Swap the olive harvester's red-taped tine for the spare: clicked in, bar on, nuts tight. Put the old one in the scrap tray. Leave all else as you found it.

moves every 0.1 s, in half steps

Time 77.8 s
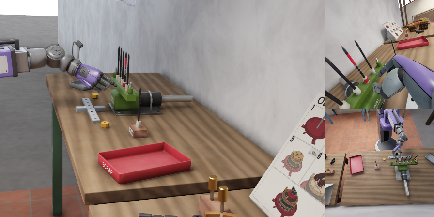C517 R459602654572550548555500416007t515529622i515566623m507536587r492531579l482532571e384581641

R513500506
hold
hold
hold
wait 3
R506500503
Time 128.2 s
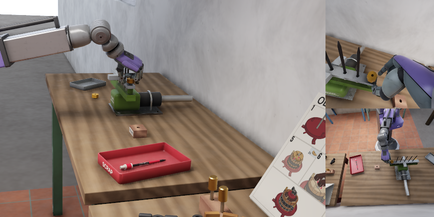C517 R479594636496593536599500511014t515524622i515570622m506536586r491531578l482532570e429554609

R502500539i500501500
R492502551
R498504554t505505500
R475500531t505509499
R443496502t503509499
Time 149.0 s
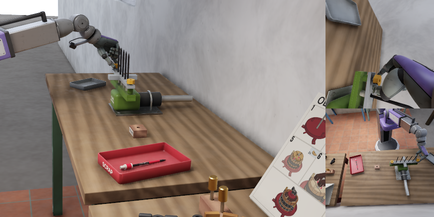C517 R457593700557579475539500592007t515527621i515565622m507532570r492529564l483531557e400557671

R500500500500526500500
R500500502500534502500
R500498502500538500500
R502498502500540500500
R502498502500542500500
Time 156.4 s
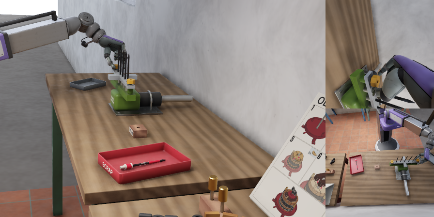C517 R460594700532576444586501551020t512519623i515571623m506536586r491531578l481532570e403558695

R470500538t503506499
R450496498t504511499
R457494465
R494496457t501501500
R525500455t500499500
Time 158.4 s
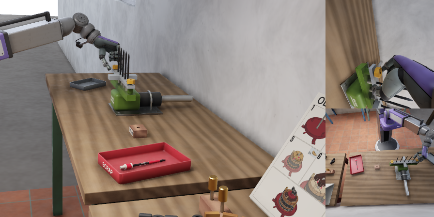C517 R457595694533576444586501551018t515524622i515578623m506536586r491531578l481532570e399559689

R545496525i500489500
R503498537i500498500
R472500540i500502500
R472500550
R470498538t506504499
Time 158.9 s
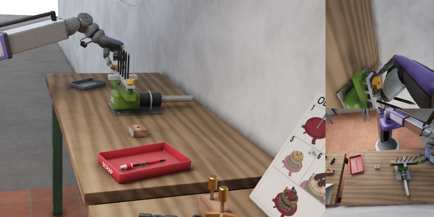C517 R459595702532576444586501551022t509516623i515570623m506536586r491531578l481532570e402559697

R449494504t508509499
R454494469t505509498i500501500
R494496457t501502500
R530500460t499500500
R542502460i499497500
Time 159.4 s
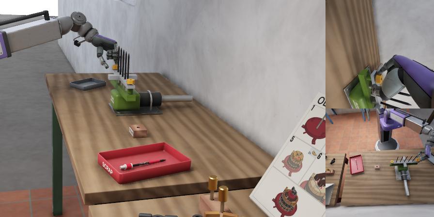C517 R454594701533576445585501552015t516525622i517574623m506536586r491531578l481532570e397558694

R534502461t499499500
R515500480i498495499
hold
Ri500499500
Ri500502500
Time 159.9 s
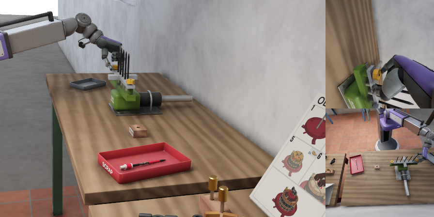C517 R459595695532576444586501551014t515524622i515570623m506536586r491531578l481532570e401559691

hold
hold
hold
hold
R498498500502494500500t499498500i500503500
R495498505502488500500
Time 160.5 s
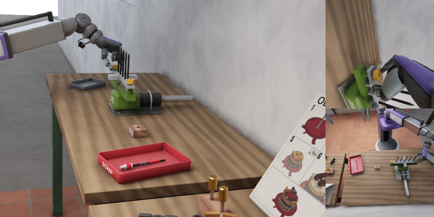C517 R458595696534577445585501553016t515523622i515572623m506536586r491531578l481532570e401559690

R492496511504480501500t500498500i500502500
R490496515506474503500t500502500
R490496511506476503500t500505500i500497500
R493496507504482501500
R495498503502490500500t500504500
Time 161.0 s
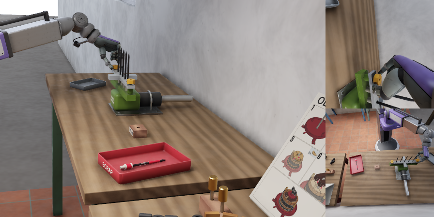C517 R457594699542578454574500567012t515526622i515571623m506536586r491531578l481532570e399558686

Rt500504500i500498500
Ri500498500
Rt500499500i500498500
Rt501500500i500501500
Rt502517494i502485497m500499498r500500497l501500499
Rt504533486i505468490m500498496r500499496l502499497
Rt506542476i508457481r500499496l502499496
Rt506541477m500498496r500499496l502500496
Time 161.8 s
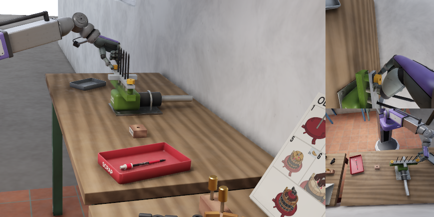C517 R457595700542579455574500568006t515530621i515567622m506535583r491530576l482531568e398558685

Rm501498496r500499496l502500496
R500498500500504500500m501499496r500499496l502500496
R500498500500508500500m500499496r500499496l501499496
R502498500500516500500i508458480m500499496r500499496l501499496
R502498500500524500500m500499496r500499496l500500497
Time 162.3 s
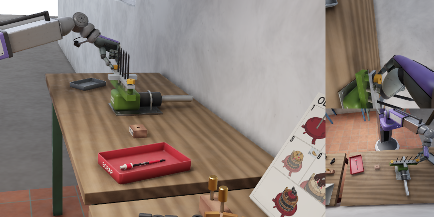C517 R457595700539579452577500563005t515530621i515567622m507533578r491529571l484530561e399558687

R502498500500530500500t506541476m500499496r500499496l500500498
R502498500500532500500m500499496r500499496l500501498
R504498501500532500500i507459481m500499496r500500496
R502496498500534500500
R502496498500534500500t511542475m500500497r500500497l501500499
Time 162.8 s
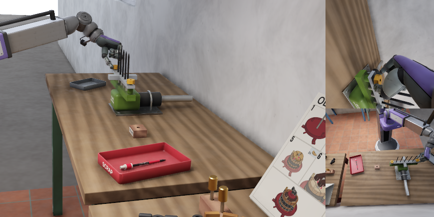C517 R457595700525579444591499540004t511530622i516566622m507532572r492528566l483531557e402558697

R502496498500534500500
R502496498500534502500
R503496496498534502500
R503498496498532502500
R503498496498530502500
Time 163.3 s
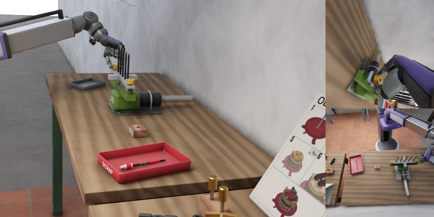C517 R457595700509579439599499513005t511529622i517566622m507532570r492528565l484531556e408558706

R503496496500524502500t512543474r500501498
R501496496500516502500
hold
Rt514543474i506461482l500500501
hold
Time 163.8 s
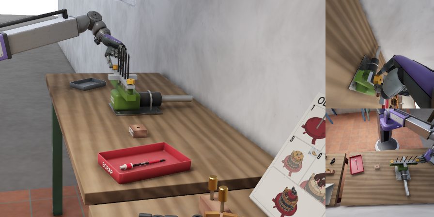C517 R457595700502579439600499503005t511529622i517566622m507532570r492529565l483531556e411557709

hold
R498498498500504502500
Rt514544473
hold
hold
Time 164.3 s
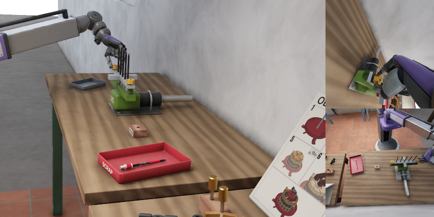C517 R457595700502579439600499502005t512529622i517566622m507532570r492529564l483531556e411557710

R499498496500506502500
R501498496500508502500
R501498496500514502500
R501498496500520502500t515544473i506462482
R501498496500524502500
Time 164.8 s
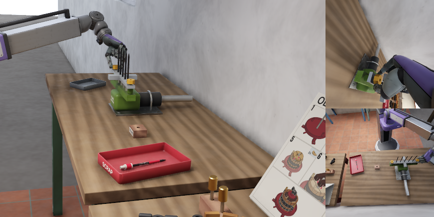C517 R458595700497579439600499495005t512529622i517566622m507532570r492529564l483531556e413557712

R501498496500524502500
R500498498500520502500
R498498498500514502500
Rt516544472i506462483
hold
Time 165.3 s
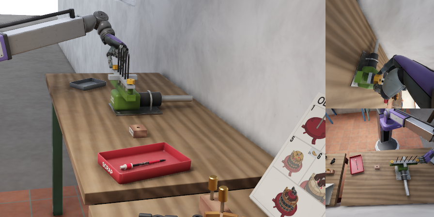C517 R458595700490579440599500483005t512529622i517565622m507532570r492529564l483531556e417557715

hold
Rt517545472
hold
hold
R498498498
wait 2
R498498498496504501500t511526490i502480494r500500499
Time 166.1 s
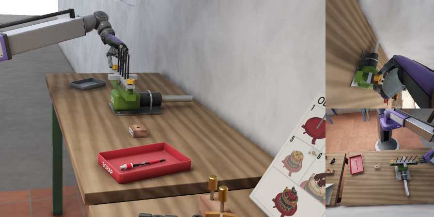C517 R458595700490579439599500483005t512529622i517566622m507532570r492529564l483531556e417557715

R498498498492504501500t500501500i500501500r500500501l501500500
Rt500499500r499500500l500500499
Rr500500499l499500500
R498498498500502502500t501500499i499500500r500500499l500500501
Rt501499500l500500501
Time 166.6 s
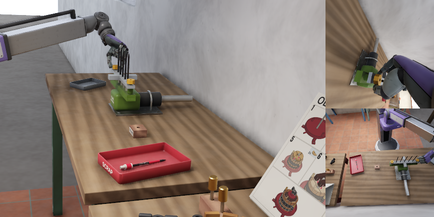C517 R457595700489577437598500482009t512527622i517569623m507532570r492529564l482531556e417558716

R500492502502498500500t501495499i500504500m500500501r500500501
R499484506506492501500t502492499i499510500m500501508r500501505l500499505
R494468513512484500500i499512500m500502509r500501506l500501509
R487454516516478500500t502497500i499507500m500502509l500500506
R474448512518474501500t501497500i499506500m499503509r499500506l500502508
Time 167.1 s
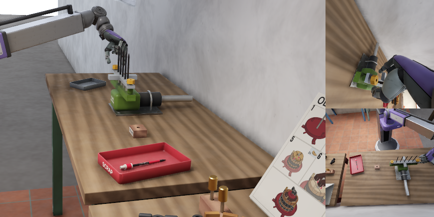C517 R457589703494581441600501492023t514519621i516580623m507533579r492529571l482531563e414551714

R463450505516470500500t501494501i499507500m499503508r499500505l500501506
R448446496516466500500t500491500i499510499l500501506
R436442492516466500500t500489500i500510498r500501502
R434440492516468500500t500491500i500508499r500501502
R438444493514470502500i500504499r500501501l500501502
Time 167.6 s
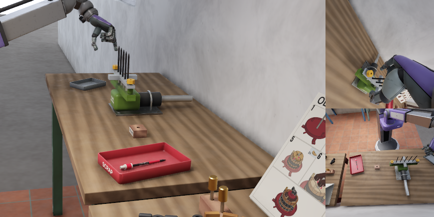C517 R444576704509588454598501520042t515508622i515593621m506536586r491530577l482531569e396537701

R456458493510478501500i500501500r500501501
R470474496508486501500i500499500
R486488496504494501500i500498501
Ri500497501
Ri500497501
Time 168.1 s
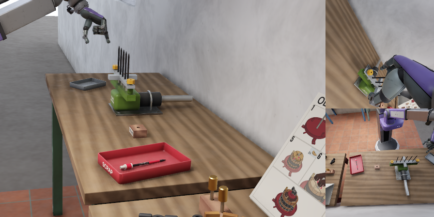C517 R437570704514591460595500532044t515505622i515592622m506536586r491531579l482532570e389532695

hold
hold
hold
hold
hold
